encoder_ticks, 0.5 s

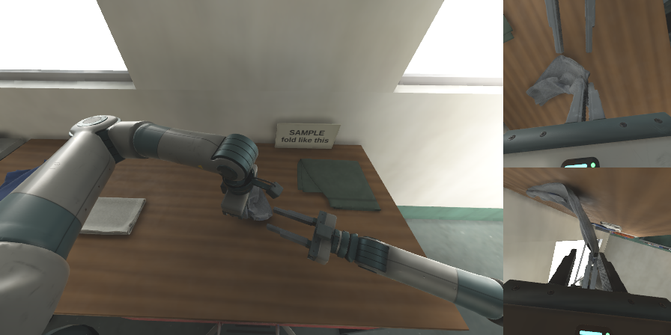R joints 18 58 -62 133 -162 0 -164, 417 -56 928, 39 92 -8, -92 38 -13, 46. L joints 81 22 -86 133 -104 98 5, 424 33 948, 13 -3 -99, -96 26 -13, 6. Torso joints 719. Base. Head 2 46. Camera 135 1 1445, 69 3 -72, 4 -100 0
2252,2714,1347,3558,202,2050,181,46,2965,2293,1074,3560,870,3159,2102,6,719,0,0,2048,2071,2571

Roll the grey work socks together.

2349,2664,1256,3521,200,2053,178,46,2965,2294,1074,3560,870,3158,2101,7,719,0,0,2048,2073,2572
